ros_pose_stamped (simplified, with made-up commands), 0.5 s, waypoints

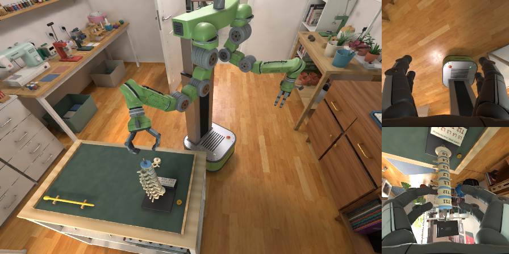R 178 -752 299, 52 -39 -76, 61 79 1, 52, tips 18 -34 133, 18 35 134, -18 34 134, -18 -34 134. L 468 195 94, 0 0 -100, 0 -100 0, 126, tips 18 74 147, 18 -74 147, -18 -74 147, -18 74 147. Base. Camera 612 -943 877, -46 51 -72, 78 63 -6
right_pose: {position: {x: 0.1783, y: -0.7519, z: 0.2985}, orientation: {x: 0.307, y: 0.888, z: -0.105, w: 0.327}}
right_gripper: {position: 0.0524}
right_thumb: {thumb_x: 0.0179, thumb_y: -0.0339, thumb_z: 0.1334}
right_index: {index_x: 0.0184, index_y: 0.0345, index_z: 0.1342}
right_middle: {middle_x: -0.0184, middle_y: 0.0341, middle_z: 0.1341}
right_ring: {ring_x: -0.0184, ring_y: -0.0342, ring_z: 0.1341}
left_pose: {position: {x: 0.4682, y: 0.1950, z: 0.0941}, orientation: {x: -1.000, y: 0.000, z: 0.000, w: 0.001}}
left_gripper: {position: 0.1261}
left_thumb: {thumb_x: 0.0184, thumb_y: 0.0740, thumb_z: 0.1466}
left_index: {index_x: 0.0184, index_y: -0.0741, index_z: 0.1465}
left_middle: {middle_x: -0.0184, middle_y: -0.0741, middle_z: 0.1465}
left_ring: {ring_x: -0.0184, ring_y: 0.0741, ring_z: 0.1465}
base: {forward: 0.0000, left: 0.0000, turn_left: 0.000}

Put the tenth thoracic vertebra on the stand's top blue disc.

right_pose: {position: {x: 0.1017, y: -0.6969, z: 0.1183}, orientation: {x: 0.526, y: 0.778, z: -0.190, w: 0.287}}
right_gripper: {position: 0.0520}
right_thumb: {thumb_x: 0.0179, thumb_y: -0.0335, thumb_z: 0.1326}
right_index: {index_x: 0.0184, index_y: 0.0344, index_z: 0.1343}
right_middle: {middle_x: -0.0184, middle_y: 0.0340, middle_z: 0.1342}
right_ring: {ring_x: -0.0184, ring_y: -0.0341, ring_z: 0.1342}
left_pose: {position: {x: 0.4686, y: 0.1951, z: 0.0939}, orientation: {x: -1.000, y: 0.000, z: 0.000, w: 0.001}}
base: {forward: -0.0001, left: -0.0002, turn_left: 0.000}
